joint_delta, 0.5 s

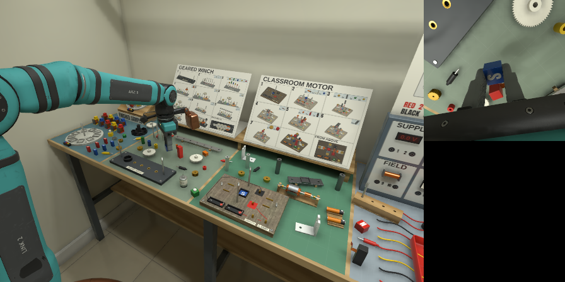R joints 11 1 108 0 70 38, 643 -112 68, 0 0 -100, 75 66 0, 25. Camera -124 -495 558, 85 21 -49, 25 -97 1

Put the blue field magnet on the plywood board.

R603475471501556559475
